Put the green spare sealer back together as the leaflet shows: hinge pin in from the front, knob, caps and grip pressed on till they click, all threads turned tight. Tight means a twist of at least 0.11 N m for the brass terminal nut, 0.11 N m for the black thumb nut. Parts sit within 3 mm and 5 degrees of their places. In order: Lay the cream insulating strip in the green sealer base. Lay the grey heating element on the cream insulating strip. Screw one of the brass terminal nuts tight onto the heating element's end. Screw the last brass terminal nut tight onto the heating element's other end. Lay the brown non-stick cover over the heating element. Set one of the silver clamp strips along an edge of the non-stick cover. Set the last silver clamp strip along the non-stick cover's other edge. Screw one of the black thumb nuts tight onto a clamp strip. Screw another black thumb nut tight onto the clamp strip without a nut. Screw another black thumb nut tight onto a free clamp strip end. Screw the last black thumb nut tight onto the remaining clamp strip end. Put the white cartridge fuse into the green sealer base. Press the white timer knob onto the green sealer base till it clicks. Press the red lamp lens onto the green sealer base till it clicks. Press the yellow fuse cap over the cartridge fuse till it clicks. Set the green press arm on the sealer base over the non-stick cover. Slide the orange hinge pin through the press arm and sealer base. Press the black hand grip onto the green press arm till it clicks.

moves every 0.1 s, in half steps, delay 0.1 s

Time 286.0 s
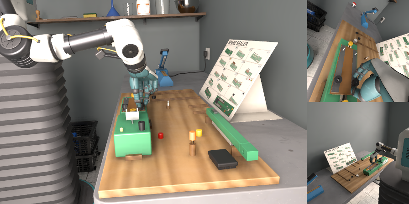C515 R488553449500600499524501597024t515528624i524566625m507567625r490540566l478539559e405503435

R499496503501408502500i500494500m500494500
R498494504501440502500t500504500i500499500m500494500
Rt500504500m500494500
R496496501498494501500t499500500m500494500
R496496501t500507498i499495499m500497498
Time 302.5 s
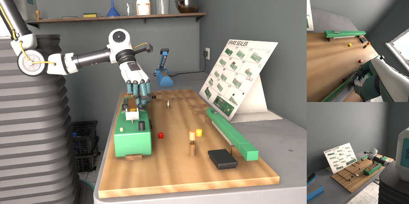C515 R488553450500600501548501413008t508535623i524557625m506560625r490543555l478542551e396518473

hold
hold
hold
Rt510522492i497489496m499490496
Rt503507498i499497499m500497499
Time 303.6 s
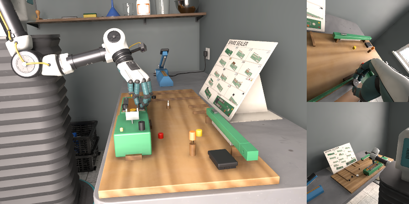C515 R488553450500600501563501423021t512529624i524564625m506565625r490542556l478542551e393519470

Rt501500500r500499507l501498506
hold
Rr500499505l501499504
R498488501r500500502
R499472503500496500500
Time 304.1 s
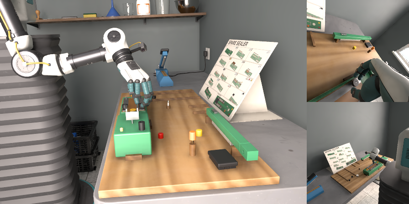C515 R488553450500600501563501423026t514526624i524567625m506567625r490540565l479539558e393519470

R500462507500486500500
R500468514500468500500
R500478522500454500500
R501486529500444500500
R501490536500440500500t501499500i500502500m500502500
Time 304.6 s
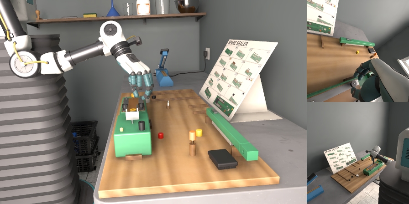C515 R488546452500600501577501436026t514526624i524567625m506567625r490540566l479539559e392519468

R502494538500438500500
R505496538502438499500
R505498538502438499500
R503498539500438500500
R502496538500438500500
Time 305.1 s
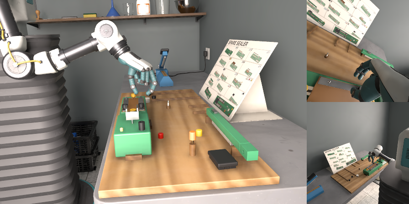C515 R489546461499600501599501485029t515525624i524569625m506569625r490540566l479539559e389519463

R505496538502440499500
R505496538502440499500
R502498538500440500500
R502498538500438500500
R503496537502438499500
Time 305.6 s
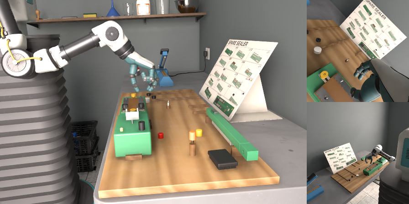C515 R490546470499600500593501537029t515525624i524569625m506569625r490540566l479539559e392518458

R503496537502440499500
R503498537500440500500
R503498539500438500500
R503500539500438500500
R502502538500438500500
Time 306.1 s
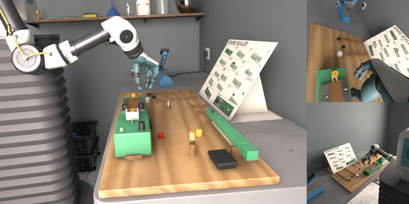C515 R491546479499600499564501577029t515525624i524569625m506569625r490540566l479539559e401514459

R503504537500438500500
R502506535501438502500
R501510533503440501500
R501516529502444499500
R500518522500450500500
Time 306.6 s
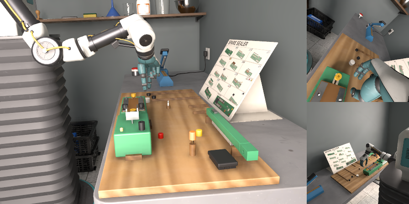C515 R492548488499600500510500600029t515525624i524569625m506569625r490540566l479539559e415509466

R499514513500460500500
R499508506500476500500
R498502501499490498500
hold
hold
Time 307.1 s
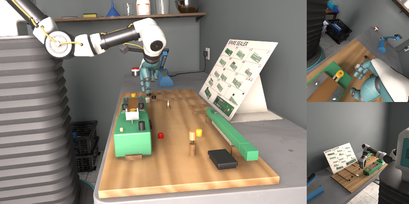C515 R492552491500600500481500598029t515525624i524569625m506569625r490540566l479539559e422504471

hold
B500500501
B500500509
B500500524
B501500540
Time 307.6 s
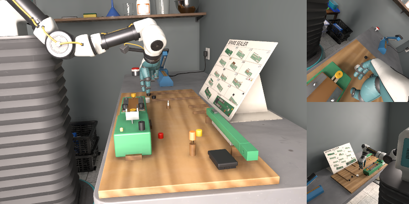C515 R492552492500600500480500598029t515525624i524569625m506569625r490540566l479539559e422504472

B501500553
B501501562
B501501568
B501500568
B500500564
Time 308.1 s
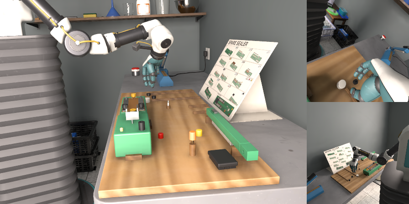C515 R496552523500600500458500591029t515525624i524569625m506569625r490540566l479539559e431504486

B500500555
B501500542
B501500527
R498498501
hold
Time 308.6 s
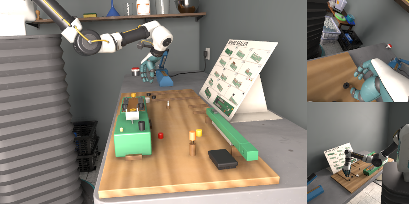C515 R493552545500600500444500583029t515525624i524569625m506569625r490540566l479539559e436504499

hold
hold
hold
hold
R496516501
R496536501
